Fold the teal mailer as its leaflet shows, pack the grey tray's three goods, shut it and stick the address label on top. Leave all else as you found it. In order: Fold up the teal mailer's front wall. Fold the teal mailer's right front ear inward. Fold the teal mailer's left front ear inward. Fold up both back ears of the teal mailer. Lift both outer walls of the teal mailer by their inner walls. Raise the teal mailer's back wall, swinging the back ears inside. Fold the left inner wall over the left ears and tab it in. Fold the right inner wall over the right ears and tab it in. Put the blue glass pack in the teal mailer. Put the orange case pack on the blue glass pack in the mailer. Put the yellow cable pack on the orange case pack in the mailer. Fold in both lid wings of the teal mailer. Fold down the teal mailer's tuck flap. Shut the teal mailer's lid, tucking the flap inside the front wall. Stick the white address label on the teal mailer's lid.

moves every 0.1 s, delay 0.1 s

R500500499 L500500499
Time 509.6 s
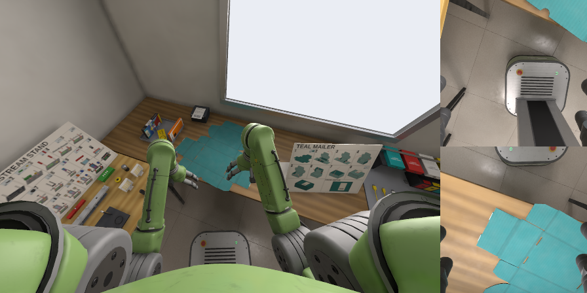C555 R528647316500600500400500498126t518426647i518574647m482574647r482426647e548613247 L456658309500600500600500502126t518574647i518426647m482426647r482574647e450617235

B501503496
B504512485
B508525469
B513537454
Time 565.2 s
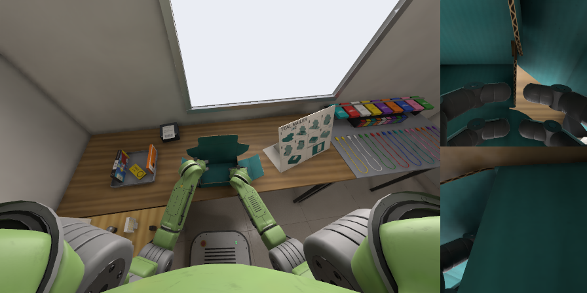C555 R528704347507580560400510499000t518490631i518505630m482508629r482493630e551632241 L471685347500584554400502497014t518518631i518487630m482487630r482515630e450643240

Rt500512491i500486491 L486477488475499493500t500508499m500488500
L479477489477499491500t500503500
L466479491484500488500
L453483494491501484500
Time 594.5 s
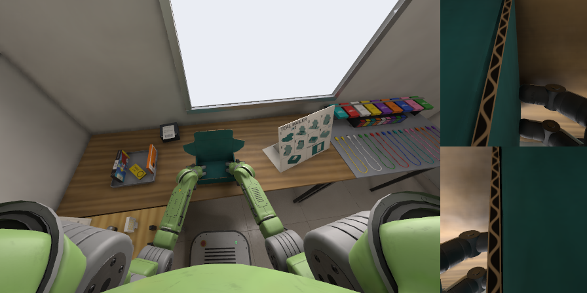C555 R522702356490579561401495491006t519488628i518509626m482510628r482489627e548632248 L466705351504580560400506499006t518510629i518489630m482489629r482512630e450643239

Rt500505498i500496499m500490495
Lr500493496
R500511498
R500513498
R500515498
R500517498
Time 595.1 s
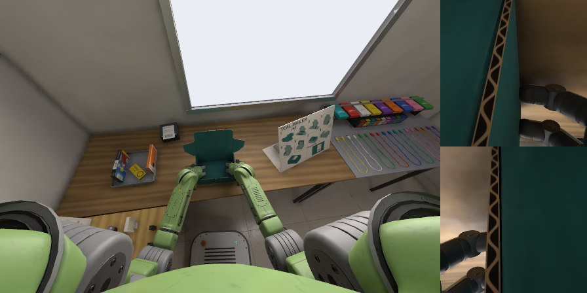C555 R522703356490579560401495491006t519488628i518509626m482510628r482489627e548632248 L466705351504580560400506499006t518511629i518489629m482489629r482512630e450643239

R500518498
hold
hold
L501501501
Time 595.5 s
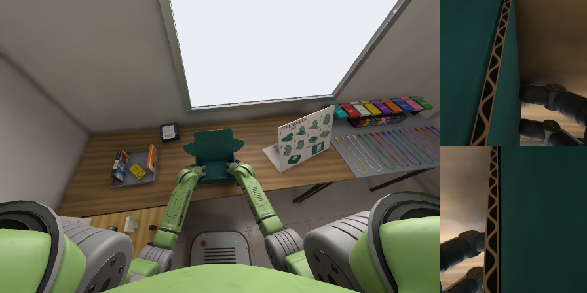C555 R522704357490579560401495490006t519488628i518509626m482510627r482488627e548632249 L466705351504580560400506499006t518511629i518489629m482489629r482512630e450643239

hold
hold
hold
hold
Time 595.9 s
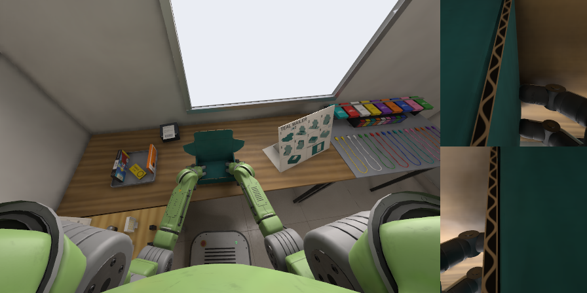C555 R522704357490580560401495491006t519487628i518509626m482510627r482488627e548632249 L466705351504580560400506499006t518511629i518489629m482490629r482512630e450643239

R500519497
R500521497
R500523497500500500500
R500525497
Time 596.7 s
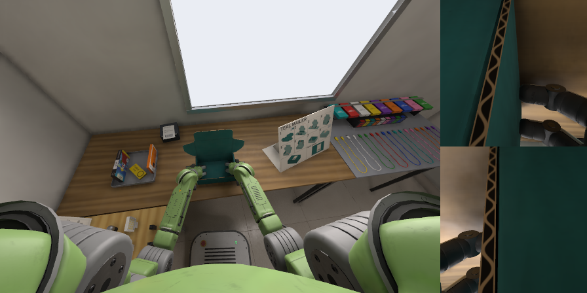C555 R522704357490580559401495490006t519487628i518509626m482510627r482488627e548632250 L466705351504580560400506499006t518511629i518489629m482490629r482512630e450643240

R501510497i500496498 L501498501501495501500
R502498497t500502499i500498499m500495498r500505498 L501495499501491501500t500499500i500502499m500502499r500497498
R502494498t500500499i500500499m500500499r500500499 L501493499501492501500t500501500i500499500m500499500r500501500
R501493499t500499500i500501500m500501500r500499500 L501493500r500503501
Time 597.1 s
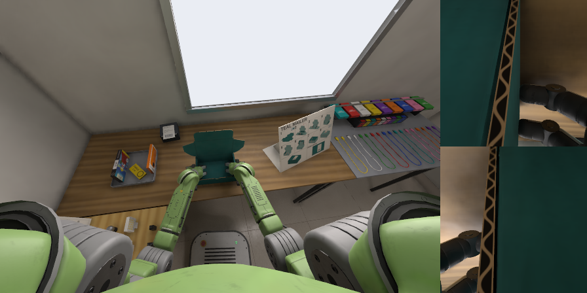C555 R522704355490581558401495490006t519487629i518509626m482510628r482488628e548632248 L467704349501580560400505494006t518511629i518489629m482489630r482511629e450643237

R500492498t500498500i500502500m500502500r500498500 L500492499t500502500i500498500m500499500r500503501
R500489497501500500500t500498500i500502500m500502500r500498500 L500488498500500500500t500502499i500497500m500498499r500503500
R500481498498500500500t500496500i500504500m500504500r500496500 L500481498498500500500t500504499i500496500m500497499r500504500
R500474499496500500500t500491500i500511502m500512501r500489501 L500474499496500500500t500509500i500490500m500490500r500510500
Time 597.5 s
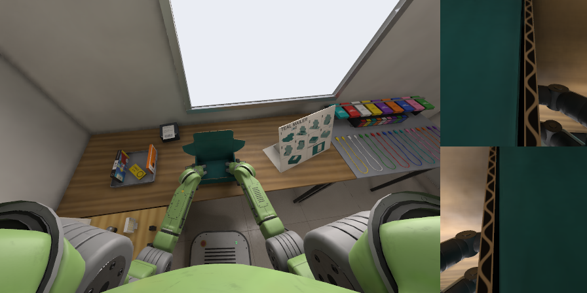C555 R522701355490580559401495490010t519485629i518511627m482512628r482486628e549631246 L466701349498580561401505490011t518513629i518487630m482487630r482514630e449642237

R500470499495500499500t500488502i500514503m500514502r500488502 L500470499495500499500t500513502i500487501m500486501r500513501
R500469499494500499500t500491503i500512503m500511502 L500469499494500499500
R500468499494500499500i500508502r500495502 L500469498494500499500t500506501
R501471499494500499500t500499500m500503501r500497501 L500471499494500500500
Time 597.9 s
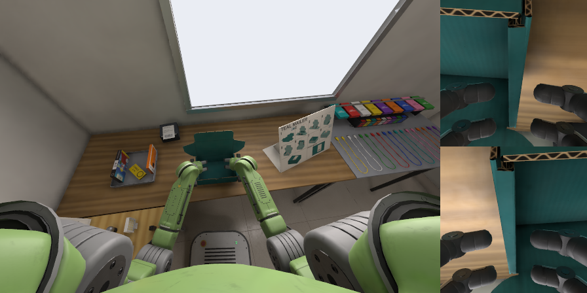C555 R522689354491584554401495491035t519473631i518524629m482525630r482475630e548627246 L467689349499583555401505490035t518526630i518475630m482475630r482526630e450641239

R500481499 L500481499
L501492499
hold
hold
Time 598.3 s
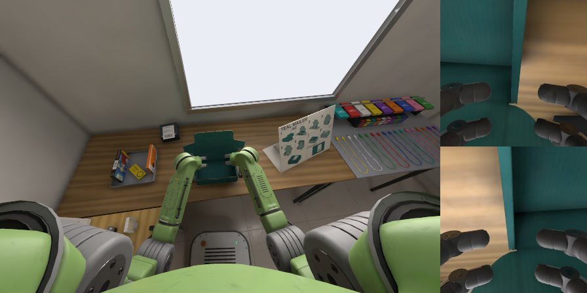C555 R522681354491586550401495491040t519472631i518527630m482527630r482472631e548624249 L467681348499586551401505490039t518528630i518473631m482472630r482528631e451639242

Li500499500
Lt500505506i500494506m500494506r500506506
Lt500518514i500480514m500480514r500520514
Lt500535516i500465516m500465516r500535516
Lt500536509i500462509m500463509r500537509
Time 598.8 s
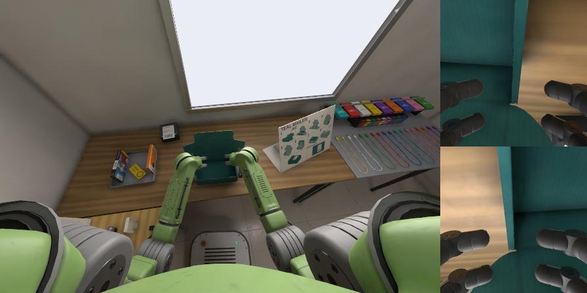C555 R522681354491586550401495491040t519472631i518528630m482527630r482472631e548624249 L467681348499586551401505490066t518541642i518459642m482458641r482542642e451639242

Lt500524502i500475502
Lt500512499i500489499m500489499r500511499
hold
hold
Ri500501501
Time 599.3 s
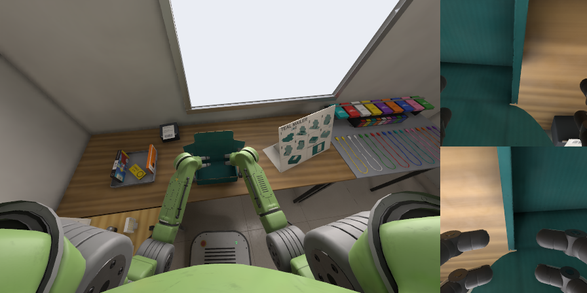C555 R522681354491586550401495491040t519472631i518528630m482527630r482472631e548624249 L467681348499586551401505490126t519574647i518426647m482426646r482574647e451639242

Rt500495505i500506506m500506506r500494506
Rt500481514i500520514m500520514r500480514
Rt500470515i500535515m500535515r500465515
Rt500463509i500537509m500538509r500463509
Rt500474502
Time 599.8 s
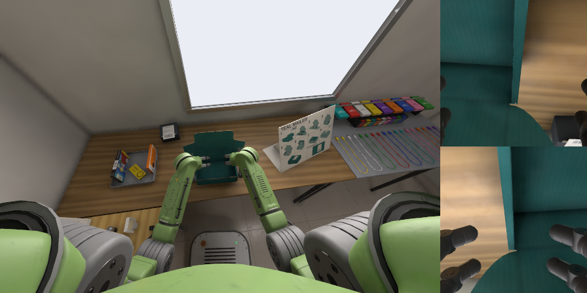C555 R522681354491586550401495491067t519459642i518542641m482541641r482458642e548624249 L467681348499586551401505490126t519574647i518426647m482426646r482574647e451639242

Rt500486499i500511499r500489499
hold
hold
R507499500499500500500t500505500i500497500m500497500r500503500 L480498500497500500500t500497500i500503500m500503500r500497500
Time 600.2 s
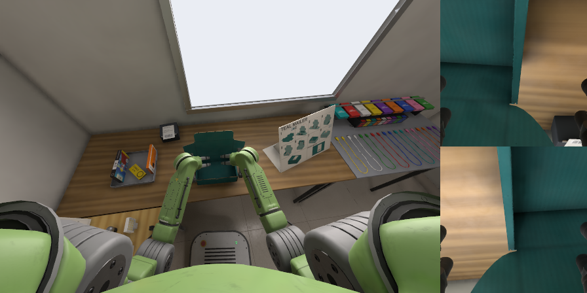C555 R522681354491586550401495491126t519427647i518573646m482574647r482427647e548624249 L467681348499586551401505490126t519574647i518426647m482426646r482574647e451639242

R514499502t500512500i500491500m500492500r500509500 L459496501495500500500t500491500i500508500m500509500r500492500
R517499503498499499500t500512500i500488500m500489500r500512500 L448494502493500499500t500488500i500512500m500512500r500488500
R517499503498499499500t500509500i500488500m500489500r500512500 L449495501493500500500t500490500i500511500m500512500r500489500
R517499503498500499500t500506500i500488500m500489500r500511500 L449494501493500500500t500493500i500511500m500512500r500489500
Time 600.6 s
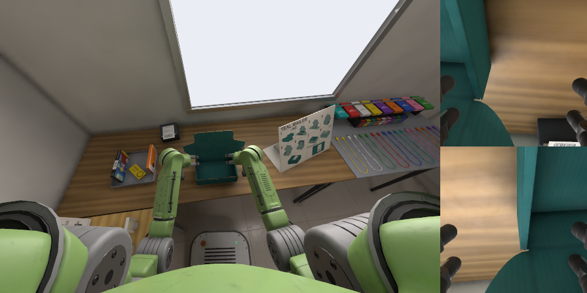C555 R526681355491587548401495490111t519437647i518564647m482565647r482435647e548624249 L454680349500589545401505490115t519565647i518435647m482435647r482565647e451639245

R517500502498501499500t500504500i500488500m500489500r500512500 L450494501493499500500t500495500i500511500m500512500r500489500
R517499502498500499500t500505500i500488500m500489500r500512500 L450494501493499500500t500495500i500511500m500512500r500489500
R517499502498500499500t500506500i500488500m500489500r500512500 L450495500493499501500t500494500i500511500m500512500r500489500
R517499503498500499500t500507500i500488500m500489500r500512500 L449495501494499501500t500492500i500511500m500512500r500489500
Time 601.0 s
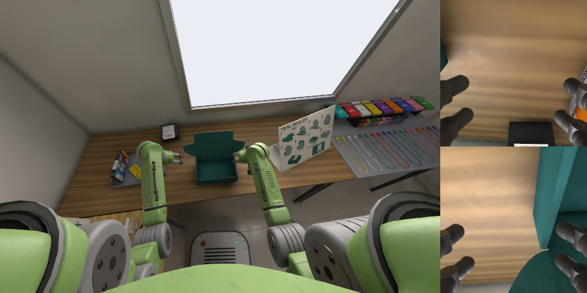C555 R534681356492589545401496490087t519445647i518548647m482550647r482452647e548624251 L430678349500594535401505489090t518556647i518450647m482452647r482550647e448637253

R517499503498500499500t500508500i500488500m500489500r500512500 L450494501494499501500t500492500i500511500m500512500r500489500
R518500503498500499500t500509500i500488500m500489500r500512500 L450494501493500500500t500491500i500511500m500511500r500489500
R517499503498500499500t500509500i500488500m500488500r500512500 L450494501493500500500t500491500i500510500m500505500r500490500
R517499503498500499500t500509500i500488500m500488500r500512500 L450495501493499500500t500491500i500505500m500504500r500495500
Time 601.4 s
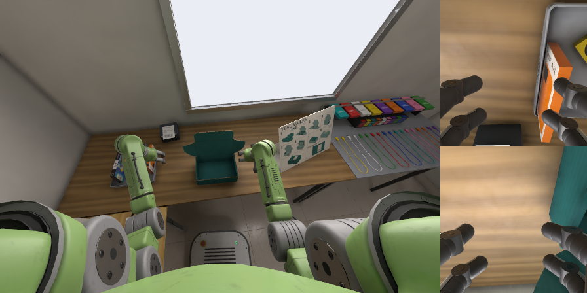C555 R542681358493590542401497490062t519456647i518534647m482537647r482466647e549623253 L409676350500597526401504489066t518545647i518463647m482466647r482537647e441633263

R517499502497500499500t500511500i500495500m500488500r500505500 L450495501493499501500t500490500i500504500r500496500
R518500502t500512500i500495500m500494500r500505500 L450494501493500501500t500499499i500504499m500504499r500496499
R518499502498500499500t500513500m500495500r500503500 L450494501494500501500t500494498i500513497m500512497r500488497
R517500502498500498500t500503499i500493499m500493498r500507499 L451494500494499501500t500495500i500501500m500501500r500499500
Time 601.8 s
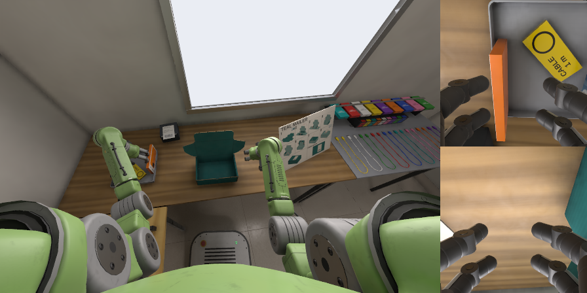C555 R549681359494592539401497490039t519470647i518525647m482525647r482475647e550623256 L388675351501599517401503488052t518537647i518469646m482469646r482531646e430627274

R517499503498501498500t500510497i500483495m500482495r500518495e501498506 L451494500493499501500t500493499i500506499m500506499r500494499e468481525
R517500503498500499500t500503499i500498499m500498499r500502499 L450494501493499500500t500498500i500494501m500495501r500505501
R518499503498500499500t500509499i500493498m500493498r500507498 L450494501494500500500
R518498503498500499500t500499501i500509502m500509502r500491502 L450494501494500501500t500501501i500495501m500495501
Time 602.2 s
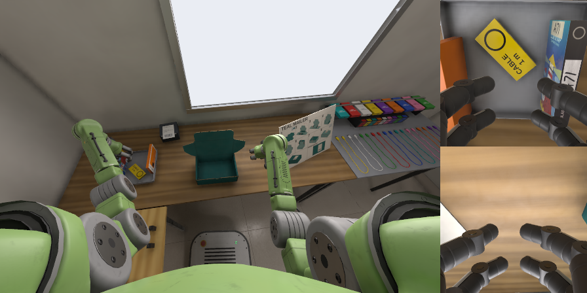C555 R556680360495593537400499490021t519478645i518515644m482515645r482485645e551621260 L368672351501600507401502487042t518530646i518472646m482473646r482527646e417618285

R517499502498500499500t500498501 L454495501494500501500
R511500501 L471495501
Ri500503501
L501499498
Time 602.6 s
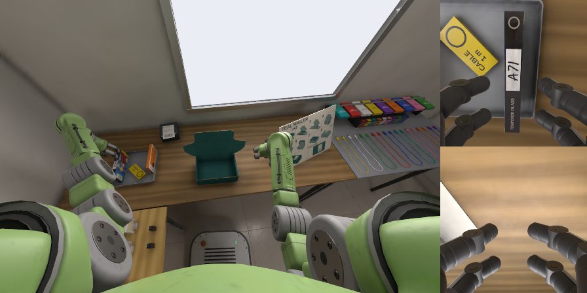C555 R561680361496594535400500490029t519477646i518522646m482522646r482478646e553621262 L352671351501600500401501487046t518531647i518469647m482469646r482531646e404604293

hold
hold
hold
hold
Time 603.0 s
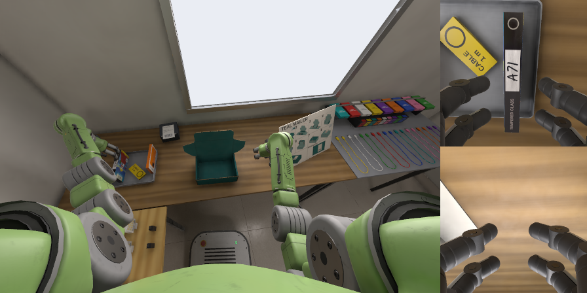C555 R561680361497594535400500490030t519477646i518523646m482522646r482477646e552621263 L352670351500600500401500487046t518531647i518469647m482469646r482531646e404604294

L502499499
hold
hold
hold
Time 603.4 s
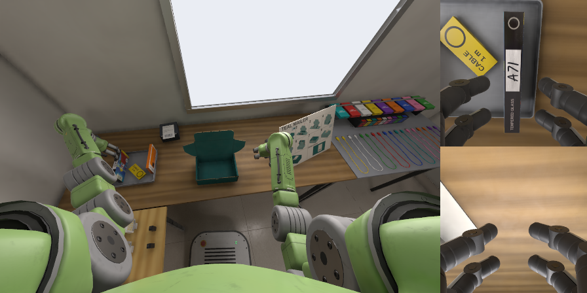C555 R561680361497594535400500490030t519477646i518523647m482522646r482477646e553621262 L353671351500600500401500487046t518531647i518469647m482469646r482531646e404604293

L502514498t500497500i500503500m500502500r500498500
L503530497499499501500t500495500i500505500m500505500r500495500
L503537497t500495500i500505500
L501532499t500495500i500505500m500505500r500495500
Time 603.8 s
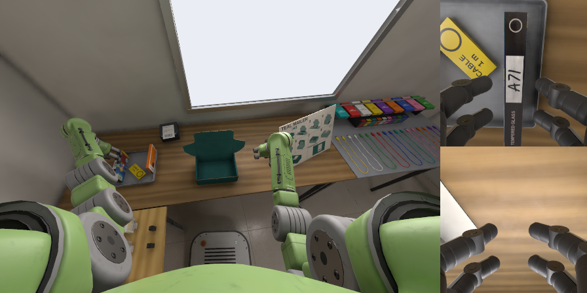C555 R561680361497594535400500490030t519477646i518523647m482522646r482477646e552621263 L353679351500600499401500486040t518528647i518472647m482472646r482528646e404606294

L501519499501500500500t500495500i500505500m500504500r500496500
L501506499t500495500i500505500m500504500r500496500
Lt500495500i500505500m500504500r500496500
Lt500495500i500505500m500504500r500496500
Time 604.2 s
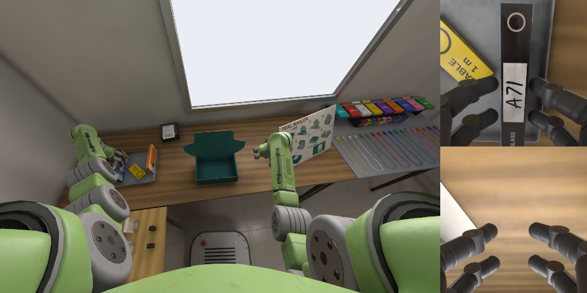C555 R561680361497594535400500490030t519477646i518523647m482522646r482477646e553621262 L353686351500600500401500486027t518521647i518478647m482477646r482523646e403606294

Lt500495500i500505500m500504500r500496500
Lt500497500i500505500m500504500r500496500
Lt500500499i500500499m500504500r500496500
Lt500498499i500502499m500501500r500499500
Lt500494498i500507497m500504498r500495498
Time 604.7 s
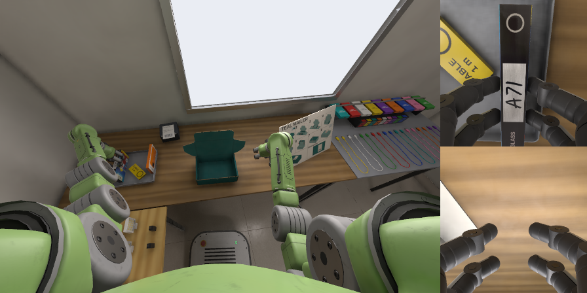C555 R561680361497594535400500490030t519477646i518523647m482522646r482477646e552621263 L353686351500600500401500486022t518519647i518481647m482481647r482519647e403606294

Li500507498
hold
Lm500505499
Lt500496499
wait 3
L501497498
hold
L501498499
hold
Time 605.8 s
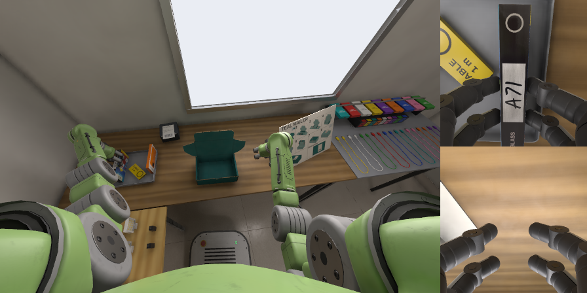C555 R561680361497594535400500490030t519477646i518523647m482522646r482477646e553621262 L353685351500600500401500486020t518517647i518481647m482481646r482518646e404606294

L502487499
L502466499
L503450498500499500500
L506444497500498500500
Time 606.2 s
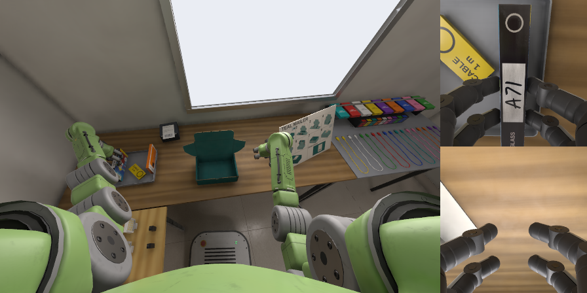C555 R561680361497594535400500490030t519477646i518523647m482522646r482477646e553621262 L353680351500600500401500486020t518517647i518481647m482481646r482518646e405607293

L519448494500493499500
L538457490501485499500e523509487
L554469486501478498500
L563478487501475498500
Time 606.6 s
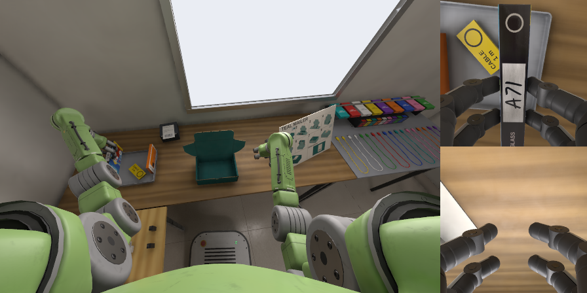C555 R561681361497594535400500490030t519477646i518523647m482522646r482477646e553621262 L360660349500600501403500475020t518517647i518481647m482482646r482518646e410607289

L567487490501475498500
L569495494501475498500
L570501496501474497500
L569505498501474497500
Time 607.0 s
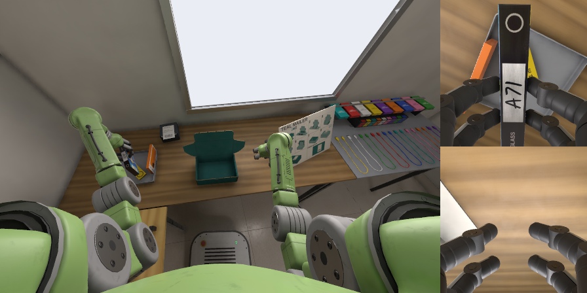C555 R561681361497594535400500490030t519477646i518523647m482522646r482477646e552621263 L382655345500600504415502447020t518517647i518481647m482481646r482518646e426613280

L569506499501475497500
L569506499501475497500
L569506498501475497500
L569507498501475498500e523503482
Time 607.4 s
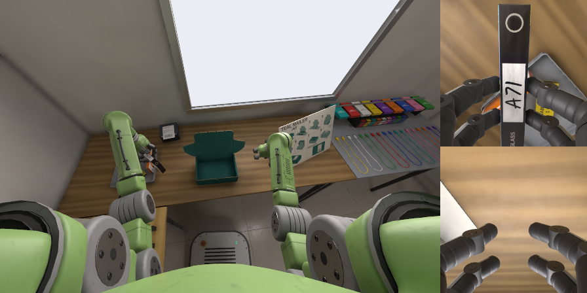C555 R561681361497594535400500490030t519477646i518523647m482522646r482477646e552621263 L414657344501600506443505418020t518517647i518481647m482481646r482518646e440614271

L569506498502475498500e521503485
R500499499 L569506499502474498500e518502489
L569506499502474497500
L568507498501475497500
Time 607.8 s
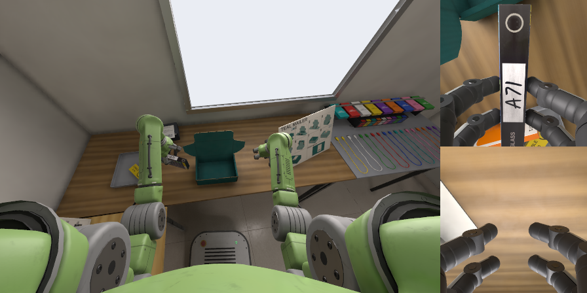C555 R561682361497594535400500490030t519477646i518523647m482522646r482477646e552621263 L441660344499600509475508403020t518517647i518481647m482482646r482518646e448615264

L568505499504479498500
L568505501509484499500
L568504503515490499500
L568504503519496500500
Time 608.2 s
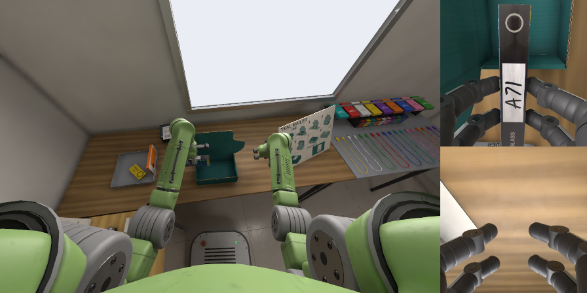C555 R561682361497594535400500490030t519477646i518523647m482522646r482477646e552621263 L465662344498599512503512401020t518517647i518481647m482482646r482518646e455615261

L559512505520499501500
L543529508518500501500
L524542509514501500500
L509546508510501500500
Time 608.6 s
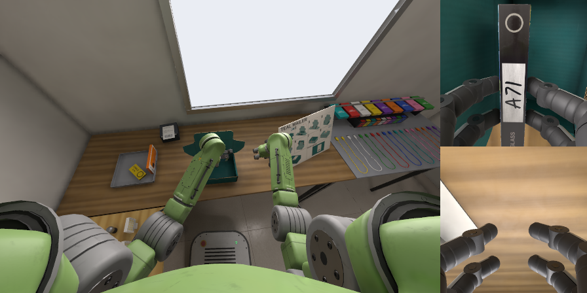C555 R561682361497594535400500490030t519477646i518523647m482522646r482477646e552621263 L492668348495592539509539408020t518517647i518481647m482482646r482518646e458621257

L501541506506501500500
L499532501504501500500
L499523497501501499500
L500517493497501499500
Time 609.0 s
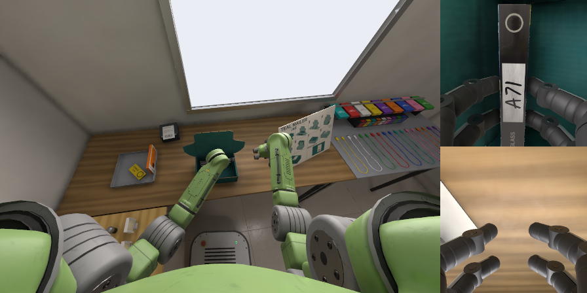C555 R561682361497594535400500490030t519477646i518523647m482522646r482477646e552621263 L495684350495588546508547412020t518517647i518481647m482482646r482518646e458627255

L500513491494500499500
L500514489493500499500
L500513491495500500500
L499509495497500500500
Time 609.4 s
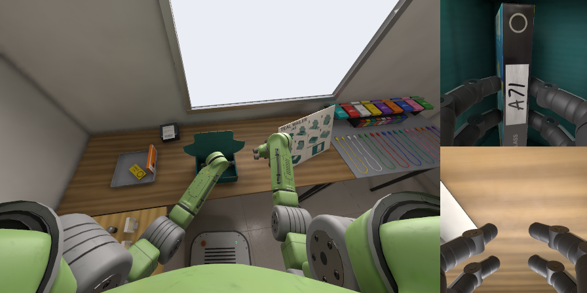C555 R561682361496594535400500490030t519477646i518523647m482522646r482477646e552621264 L495691348496591542509542410020t518518647i518481646m482481646r482518646e458628256

hold
Li500505499
hold
L499506500498500500500t500497499i500503500m500502499r500497499
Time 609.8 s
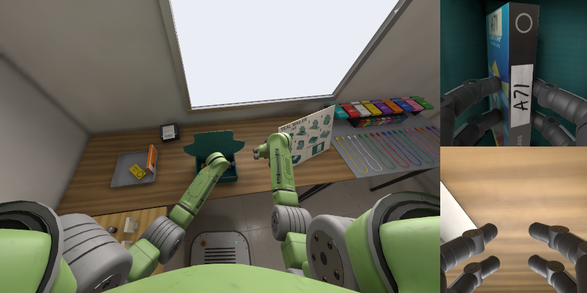C555 R561682362496594535400500490030t519477646i518523647m482522646r482477646e552621264 L495692347497591540509540409021t518519647i518481646m482482646r482520646e458628256

L498510502497500500500t500501500i500501500m500501500r500500501
L498511503496500500500i500499500m500499500r500501500
L498508502495500500500t500501500i500499500m500499500r500501500
L498504501495500500500t500501499i500499499m500498500r500502499
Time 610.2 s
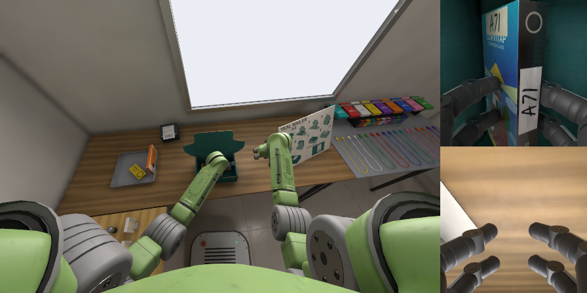C555 R561682361496594535400500490030t519477646i518523647m482522646r482477646e552621263 L495695347497593537509537408027t518522648i518479647m482480646r482522647e459628257

L499503500496500500500t500501500i500499500m500498500r500503500
L499503499496500500500t500507499i500492500m500492500r500508500
L499502500496500500500t500513499i500485500m500485500r500513500
L499501500496500499500t500519498i500478499m500480500r500516500
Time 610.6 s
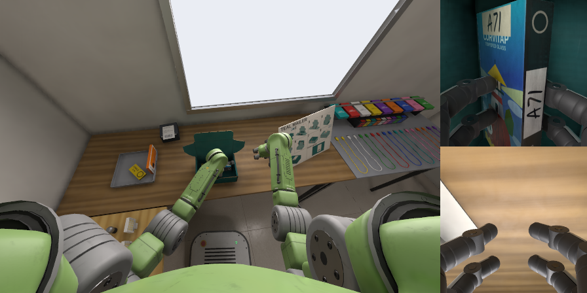C555 R561682361496594535400500490030t519477646i518523647m482522646r482477646e552621263 L495696347497595532509532406038t518528647i518474646m482474646r482527647e460627260

L499501500496500499500t500523498i500481500m500482500r500518500
L499501500496500499500t500519498i500490500m500490500r500511500
L499502500496500500500t500512498
L500501500496500500500t500505499
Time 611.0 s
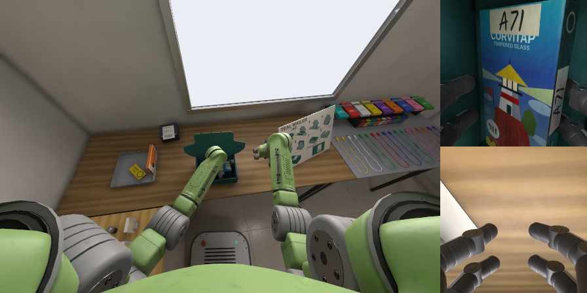C555 R561682361496594535400500490030t519477646i518523647m482522646r482477646e552621263 L495697347498596526509526404083t518553645i518454646m482455647r482545647e461626262

L499502500497500500500t500496501
L499502501497500500500t500491502
L499502500496500500500t500491502
L500502501496500499500t500496501i500502500m500502500r500499500
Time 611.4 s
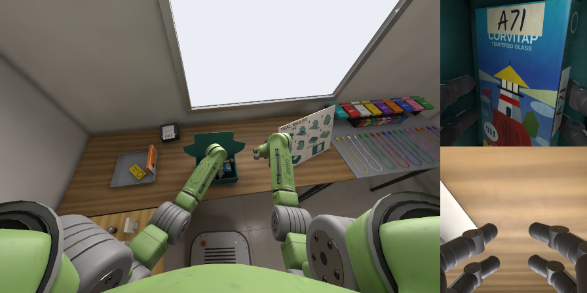C555 R561682361496594535400500490030t519477646i518523647m482522646r482477646e552621263 L495698348497598521509521403079t518549646i518454646m482455646r482546647e462626265

L500502501497500499500t500496501i500506500m500506500r500494500
L499503501497500499500t500497500
L499503501496500500500t500496500i500506500m500505500r500494500
L499502499t500497500m500503500
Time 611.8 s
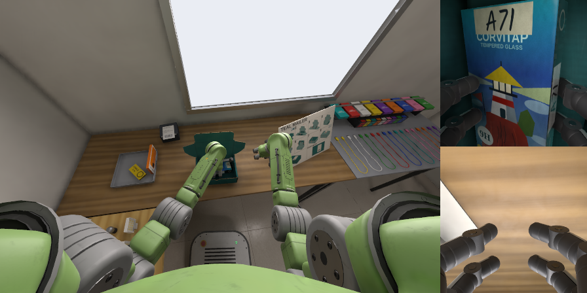C555 R561682361496594535400500490030t519477646i518523647m482522646r482477646e552621263 L495699348498599517509517402071t518545647i518459646m482459647r482542647e463625269

L500499497t500497500m500503500
L500493495t500498500i500502500m500502500
L500483496t500499500i500501500m500501500r500499500
L500473497t500498500i500502500m500502500r500498500
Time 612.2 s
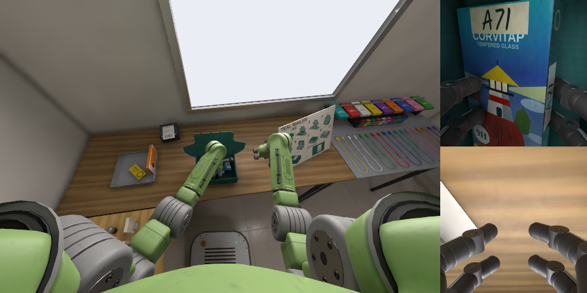C555 R561682361496594535400500490030t519477646i518523647m482522646r482477646e552621263 L495698347498599515509515402065t518542647i518461646m482462647r482539647e463624269

L500467494t500503500i500494500m500493500r500507500
L500465491499500500500
L501465490i500494500r500506500
L501472492
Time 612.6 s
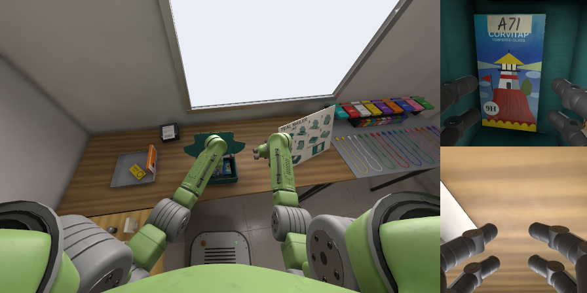C555 R561682361496594535400500490030t519477646i518523647m482522646r482477646e552621263 L495686345498599515509515402071t518544647i518458647m482457647r482544647e462621267

L500485495
hold
hold
L499500500
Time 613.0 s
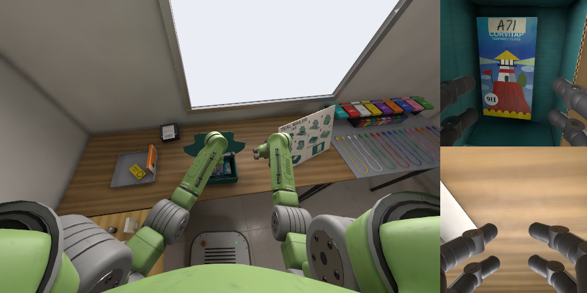C555 R561682361496594535400500490030t519477646i518523647m482522646r482477646e552621263 L495679344498599514509514401074t518545647i518455646m482455647r482546647e462619266

hold
hold
L498500499
L497501499
hold
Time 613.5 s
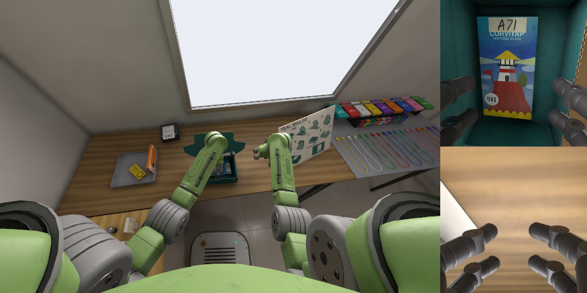C555 R561682361496594535400500490030t519477646i518523647m482522646r482477646e552621263 L495679344498599514509514401074t518545647i518455646m482455647r482546647e462619266

hold
hold
L475499492499511500500t500496500i500504500m500504500r500497500e489506489
L450499485498521501500t500490500i500510500m500510500r500491500e479509477
